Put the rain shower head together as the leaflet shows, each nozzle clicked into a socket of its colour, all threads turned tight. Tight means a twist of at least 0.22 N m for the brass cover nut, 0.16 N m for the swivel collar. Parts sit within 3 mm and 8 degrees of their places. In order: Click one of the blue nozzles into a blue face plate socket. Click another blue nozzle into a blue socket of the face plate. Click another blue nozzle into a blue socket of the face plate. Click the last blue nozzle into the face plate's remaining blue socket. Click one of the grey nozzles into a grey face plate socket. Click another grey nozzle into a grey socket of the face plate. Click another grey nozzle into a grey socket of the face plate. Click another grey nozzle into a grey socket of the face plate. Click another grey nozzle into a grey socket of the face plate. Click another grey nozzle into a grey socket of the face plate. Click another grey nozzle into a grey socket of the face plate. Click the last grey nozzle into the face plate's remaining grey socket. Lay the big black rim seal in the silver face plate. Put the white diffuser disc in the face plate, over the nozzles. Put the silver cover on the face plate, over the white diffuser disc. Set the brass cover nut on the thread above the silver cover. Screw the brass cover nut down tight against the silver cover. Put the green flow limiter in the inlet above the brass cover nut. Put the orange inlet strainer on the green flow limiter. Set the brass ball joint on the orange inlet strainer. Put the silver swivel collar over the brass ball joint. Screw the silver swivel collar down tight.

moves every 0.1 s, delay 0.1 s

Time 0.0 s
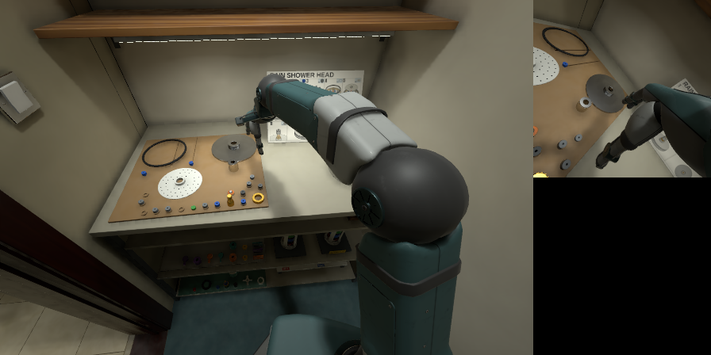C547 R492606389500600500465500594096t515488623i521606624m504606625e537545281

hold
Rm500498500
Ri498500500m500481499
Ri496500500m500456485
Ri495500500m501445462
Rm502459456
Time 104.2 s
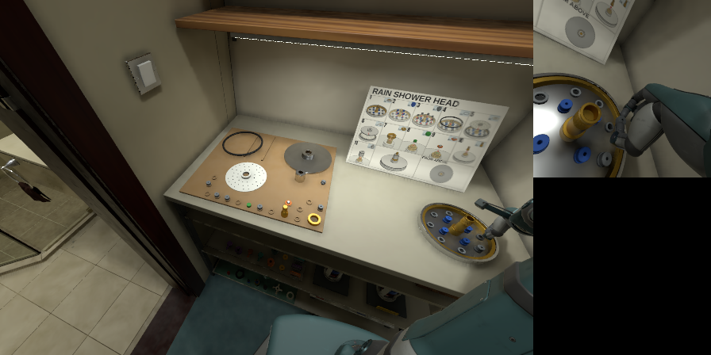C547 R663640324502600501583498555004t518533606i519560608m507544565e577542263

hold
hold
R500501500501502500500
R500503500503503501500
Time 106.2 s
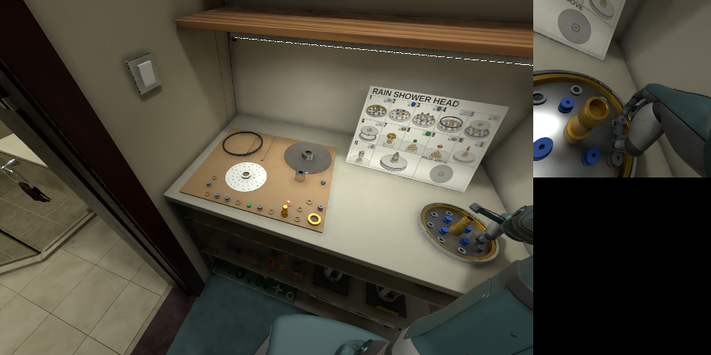C547 R663645324501600506587496549010t517529606i518564608m507543565e579543264

R500499500m500500506
R500495500m500500505
R500491500m500500504
R500492499498498499500i499500500
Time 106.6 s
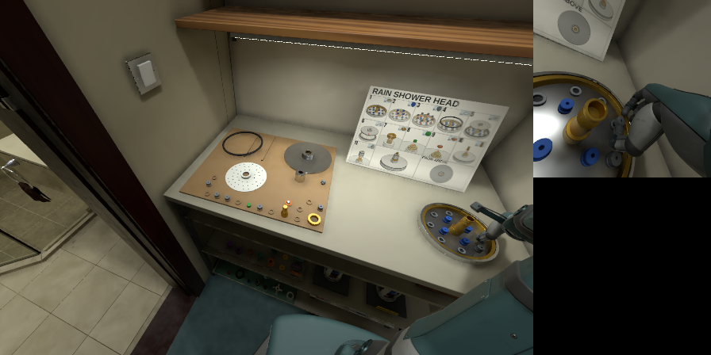C547 R663644324501600506587496549011t517528606i518565608m507543572e579543263

R500495499496495499500
R500497499497495499500
R499499499498497499500
hold
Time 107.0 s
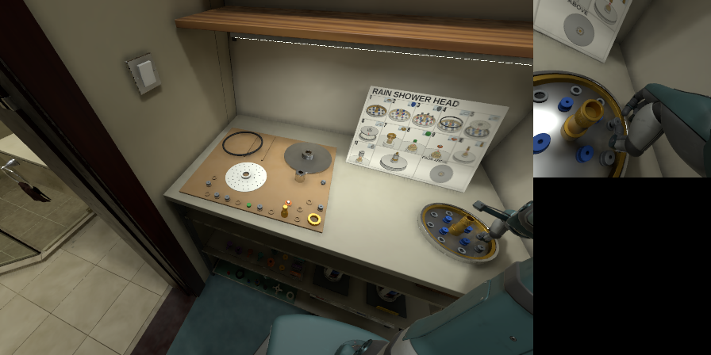C547 R663641323502600502584497554011t517528606i517565608m507543574e578542263

R500500500
hold
hold
Rt501505500i501495500
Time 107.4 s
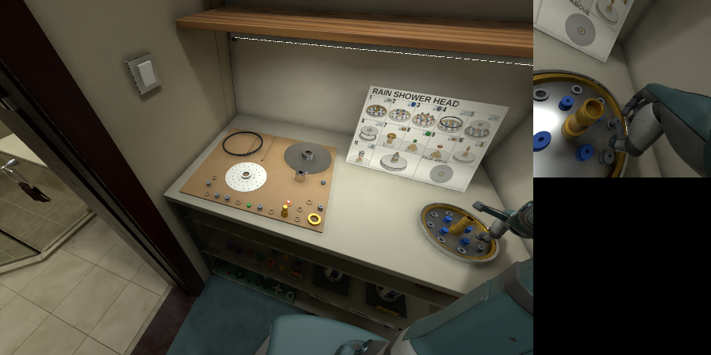C547 R663641323502600502584497554011t517528606i517565608m507543574e578542263

hold
Ri501495500
Rt500502500i500495500
Ri500495500
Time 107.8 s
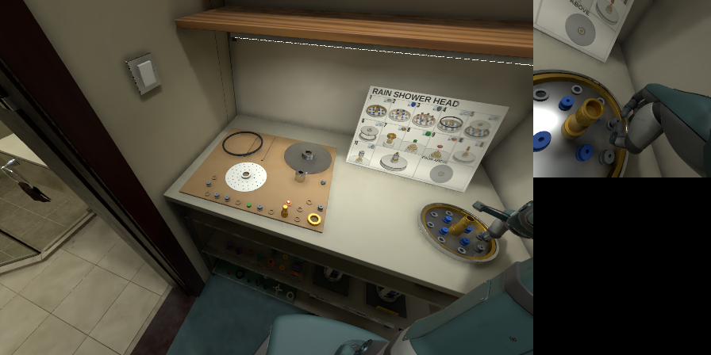C547 R663642323502600502584497554004t518533606i518560608m507543574e578542263

Rt500502500i501495500
Rt500503500i501495500
Rt500503500i501495500
Rt500503500
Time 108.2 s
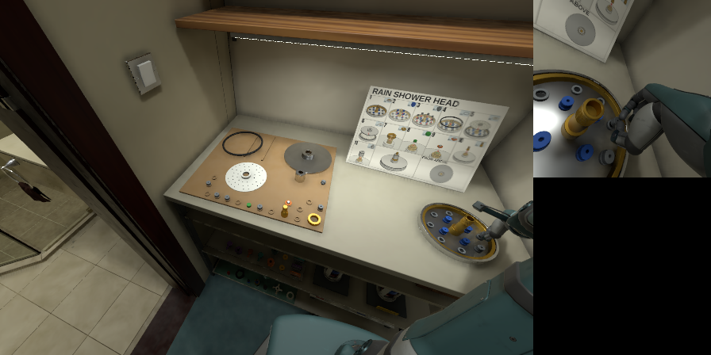C547 R663642323502600502584497554000t518536607i519553608m507543574e578542263

Rt500503500
Rt500504500
R500503500499499500500t500504500
R500506500t500502499i500499499
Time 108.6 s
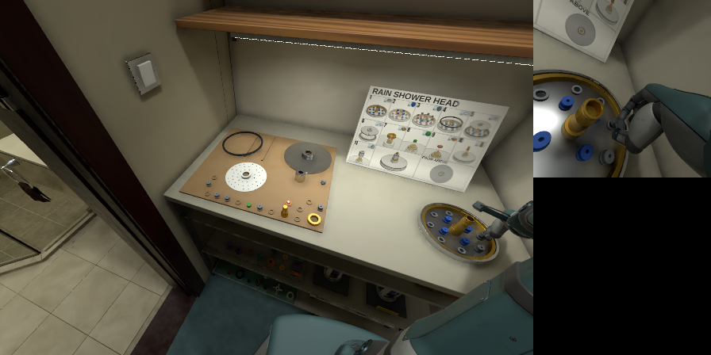C547 R663642323502600502584497555000t518539607i520552608m507543574e578542263

R500507500t500502498i500497498m500500499
R499507499t500503498i500496498m500500498
R499510499t501505497i501494497m500500497
R500513499t501507497i501493497m500500497
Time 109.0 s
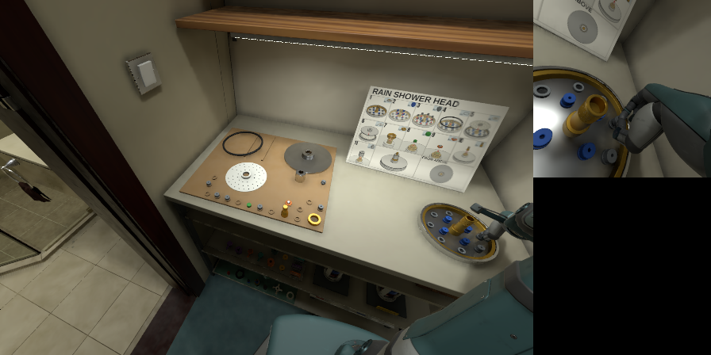C547 R663643323503600501583497555000t517540606i519551607m507543572e579543263

R499517498m500500497
R499520498m500500497
R499520498m500500497
Rm500500497
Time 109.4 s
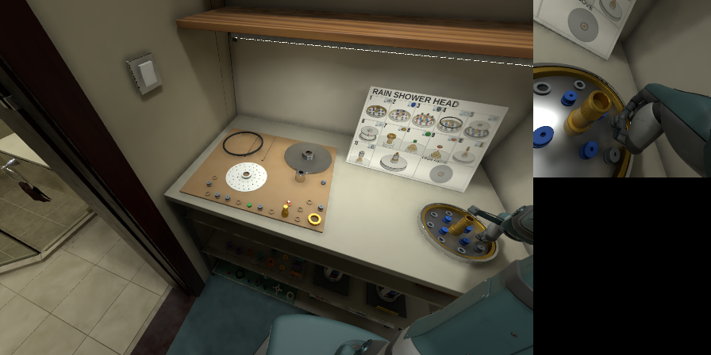C547 R664645324504600502583496555000t518540605i520550606m507543569e580543264

Rt501507498i501494498m500500497
Rm500500497
R500515498
R500509498t501502500i500499500m500500501
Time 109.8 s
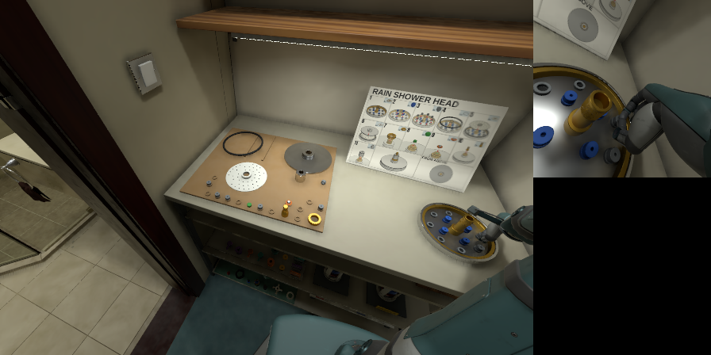C547 R664645324503600502583496555000t518540604i520550605m507543565e580543264

R498499498t500494503i499509502
R488486495t500488502i498516502m499500506
R476473492500499500500t500488502i498516502
R465469489500497500500i499509500m500500506
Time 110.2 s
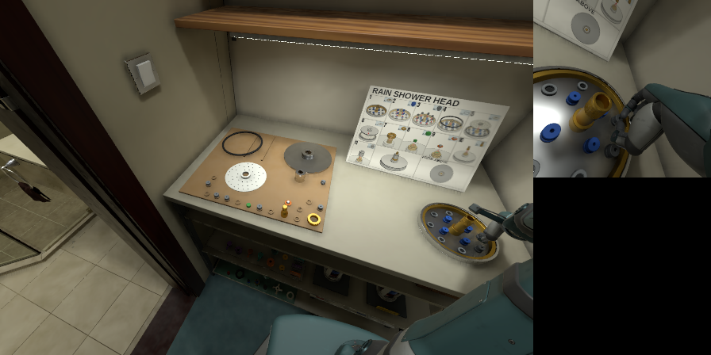C547 R659641322502600501583497555005t518532607i518562607m506543569e576542262

R457474489500496500500t499497500i499503500m500500505
R452478492500495500500t500499499
R450481496500494501500
R449485501499492501500
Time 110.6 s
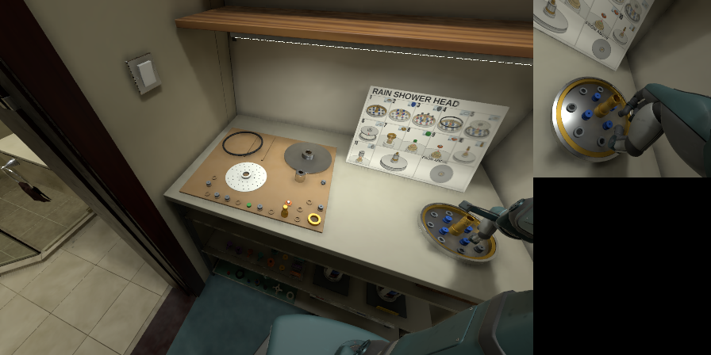C547 R641630318503600502579496561013t517527606i517567608m506543574e559537251

R448489505499490501500
R447492510500489501500
R447496515500487501500
R447500519500486501500
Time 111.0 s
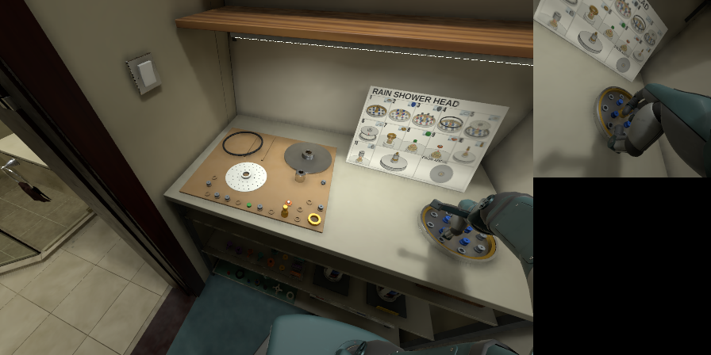C547 R619626320503600502570497572013t518527606i517567608m506543574e545537240

R448503522500485501500
R448506525500484501500
R448507526500484501500
R448507526500484501500
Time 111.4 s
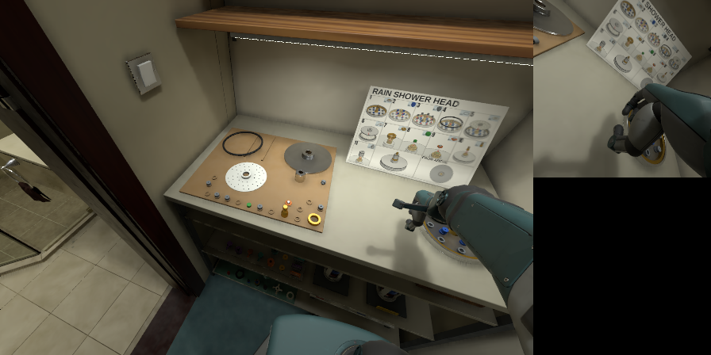C547 R595628329502600502549498587013t518527606i517567608m506543574e544537233

R447507526500484501500
R447507526500484501500
R447507526500484501500
R447507526501484501500
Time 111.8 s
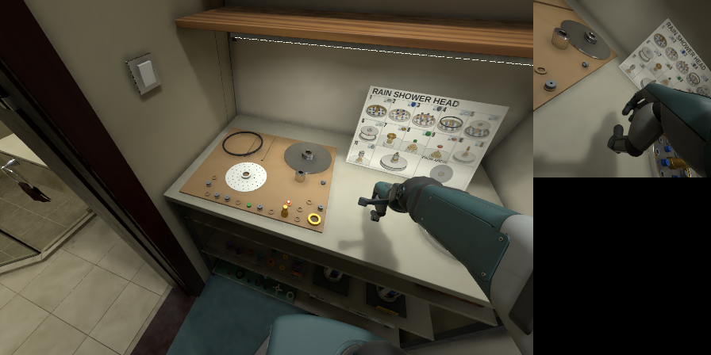C547 R577630338501600501530498595013t518527606i517567608m506543574e547537234

R448507525501485501500
R451506522500486501500
R457506519500488501500
R470507514501492501500
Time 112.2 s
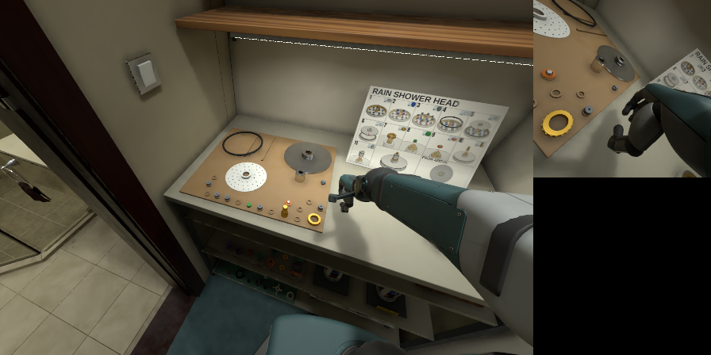C547 R556633348501600501507499600013t518527606i517567608m506543574e551536243

R482507508501496501500
R490504503
R495502501
hold
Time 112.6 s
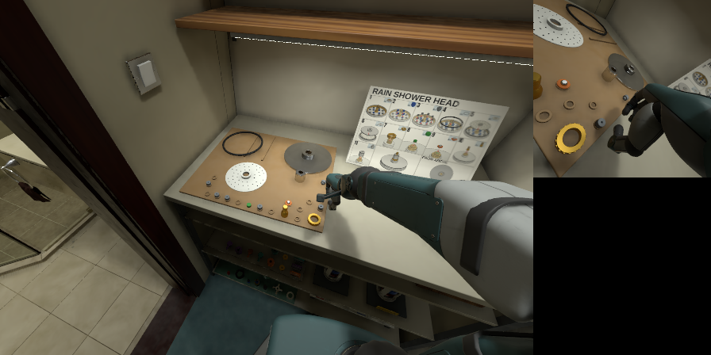C547 R551635350500600502504498600013t518527606i517567608m506543574e551536246

hold
hold
hold
hold
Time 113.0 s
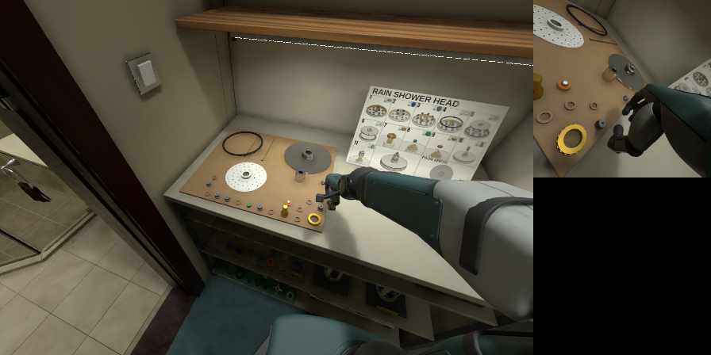C547 R551636350500600502504498600013t518527606i517567608m506543574e551536246

hold
hold
R496505500499498500500
R491511499499497500500
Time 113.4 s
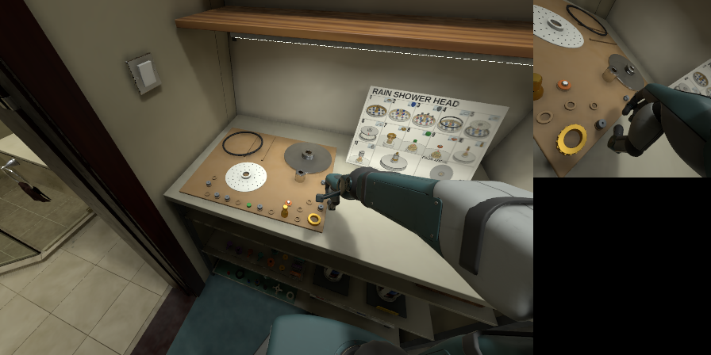C547 R551636350500600502504498600013t518527606i517567608m506543574e551536246

R490517499500497500500
R491520499500497500500
R494519499
R497514500
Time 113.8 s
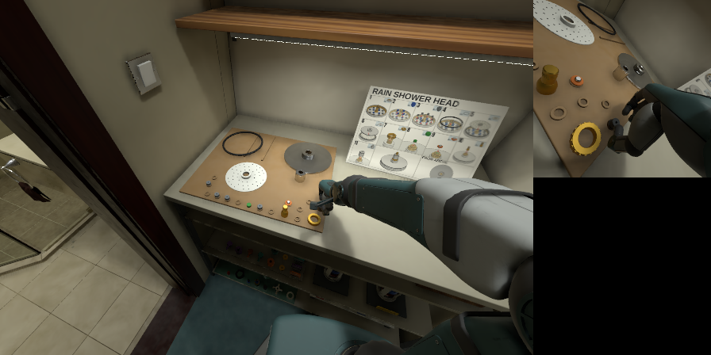C547 R547643350501600501499499600013t518527606i517567608m506543574e551536250

R499507500
hold
hold
hold
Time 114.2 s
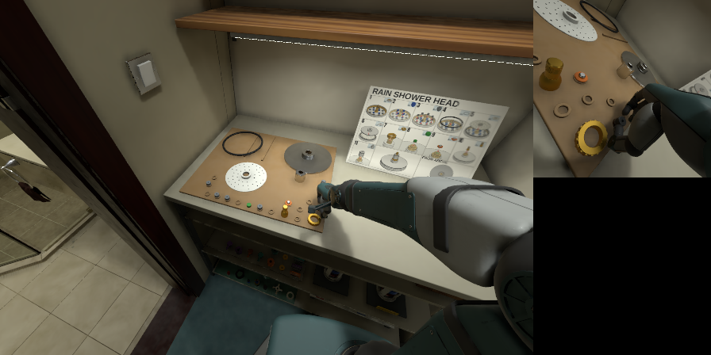C547 R547646350500600501499499600013t518527606i517567608m506543574e551537253

Rt500505500i501495500
hold
Ri501495500
Ri500495500
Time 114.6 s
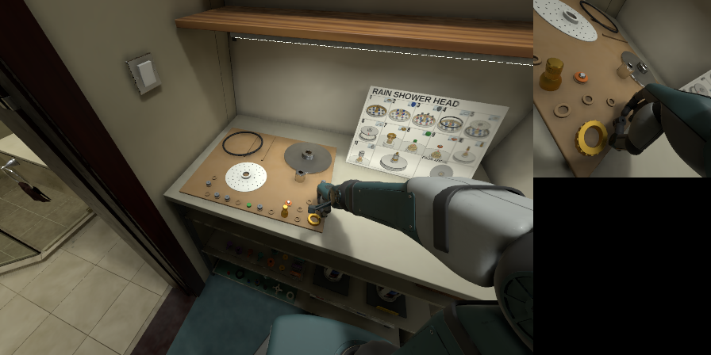C547 R547646350500600501499499600007t518531606i518563608m506543574e551537253

Ri500495500
Rt500499500i500498500
Ri500499499m500501499
Rt500502498i500498498m500500497
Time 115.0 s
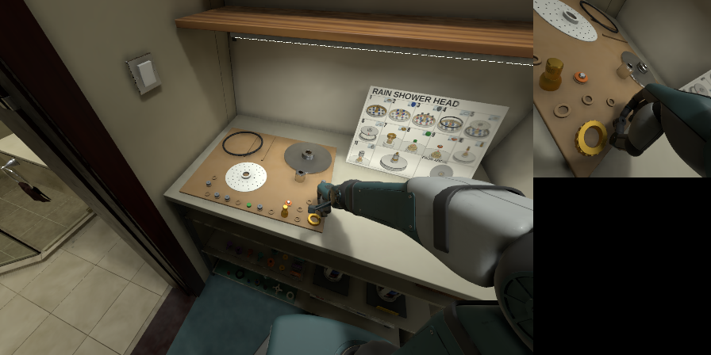C547 R547646350500600501499499600006t518531606i518560608m506543574e551537253

hold
Rt500504499i500497499m500500497
Rm500500497
Rm500500497
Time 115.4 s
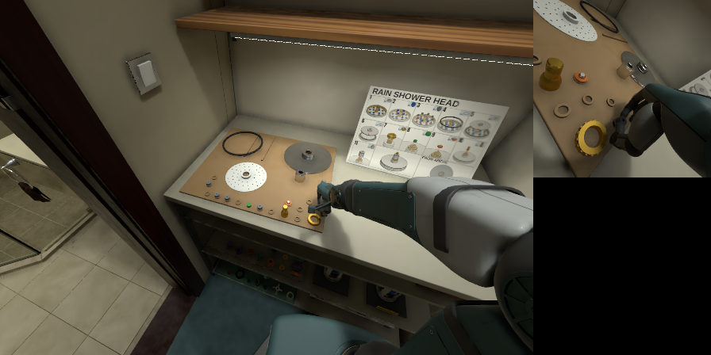C547 R547646350500600501499499600004t518532606i518560607m506543571e551537253

Ri501496499m500500497
R500497500m500500497
R500491500
R503488498500501500500m500500497
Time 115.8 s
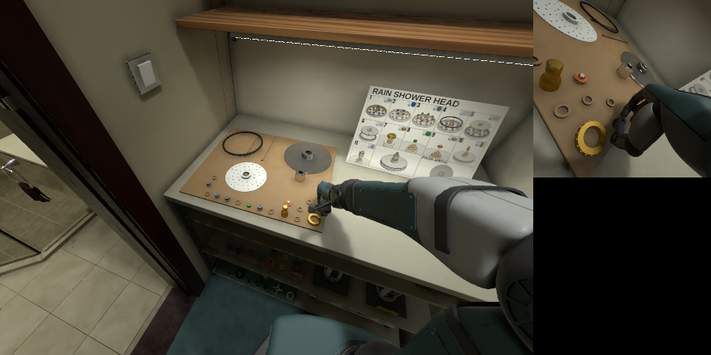C547 R547645350500600501499499600004t518533606i519559608m506543567e551537253

R508490495500502500500
R519494489500505500500
R532497481500509500500
R540497476500512500500
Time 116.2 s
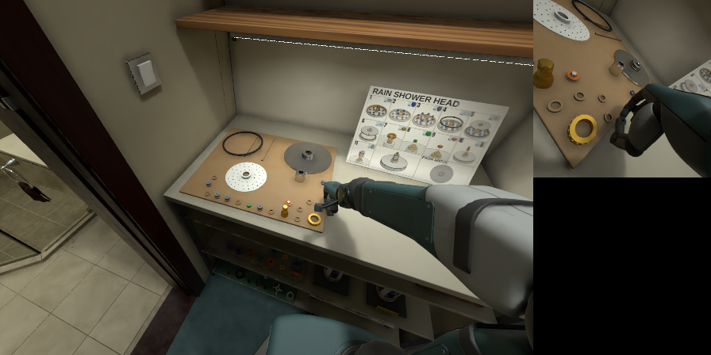C547 R552641346500600502505498600004t518533606i519559608m506543565e551536247

R545498474500514500500
R548498474500515500500
R549498474500516499500
R550498474500516499500
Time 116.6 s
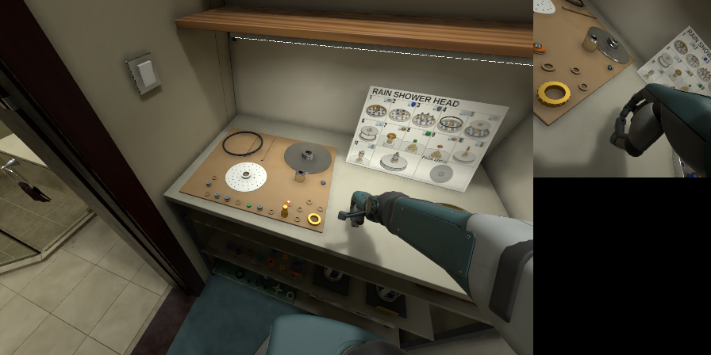C547 R571640336500600502526498597004t518533606i519559608m506543565e549537238

R551498475499517499500
R553498477499517499500
R554498479500517499500
R554497480500516499500
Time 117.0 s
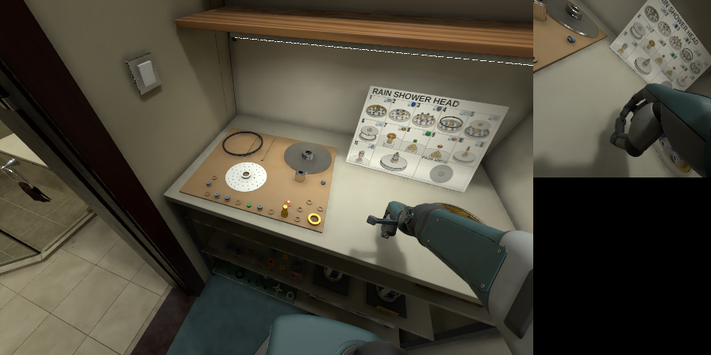C547 R591639326500600502549498587004t518533606i519559608m506543565e546537235

R554497481499516499500
R555498483499515499500
R556498485500514499500
R556498486500513499500
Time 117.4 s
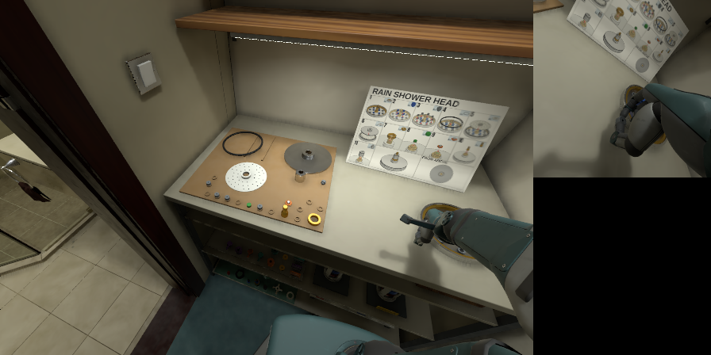C547 R613638320501600501567498574004t518533606i519559608m506543565e547536240

R556498486500513499500
R553498487500511499500
R547498488500509499500
R535502491500506499500
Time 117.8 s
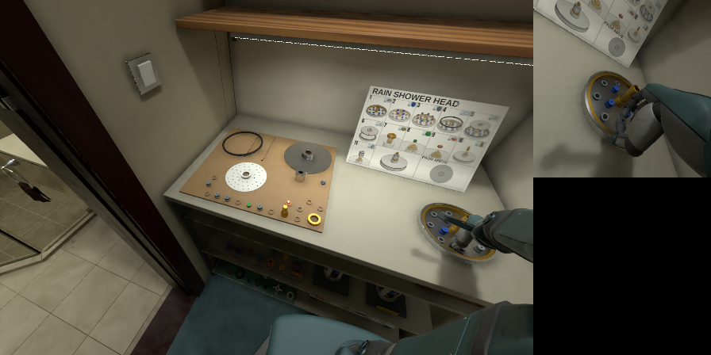C547 R637637315501600501580498560004t518533606i519559608m506543565e557537249

R521507494500504499500
R510507496
hold
R501501499
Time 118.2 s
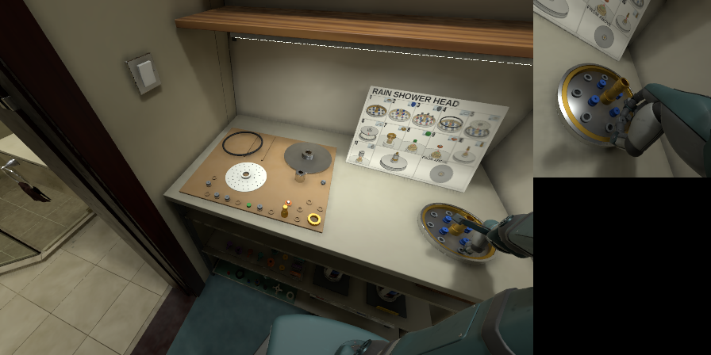C547 R642640313502600501582498557004t518533606i519559608m506543565e560537252

hold
hold
hold
hold
